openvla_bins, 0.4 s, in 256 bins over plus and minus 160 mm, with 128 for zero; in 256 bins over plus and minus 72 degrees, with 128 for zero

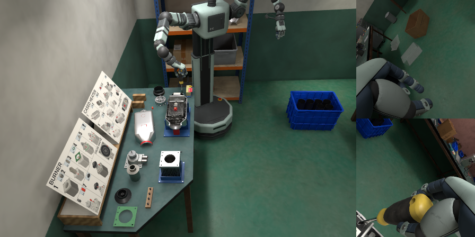R 19 -276 1691, 7 77 63, 100 -2 -8, 22, tips 12 20 104, 20 58 106, 5 52 104, -8 36 47. L 722 -585 1887, 8 72 69, -8 -68 72, 5, tips 13 -26 104, 13 -52 106, 5 -36 63, -9 -34 56. Base. Camera 2060, -7 -73 -68

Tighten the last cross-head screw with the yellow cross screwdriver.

128 130 131 132 167 165 23 128 128 128 128 128 128 128 128 128 128 128 128 128 128 128 128 128 128 17 128 128 128 128 128 128 128 128 128 128 128 128 128 128 128
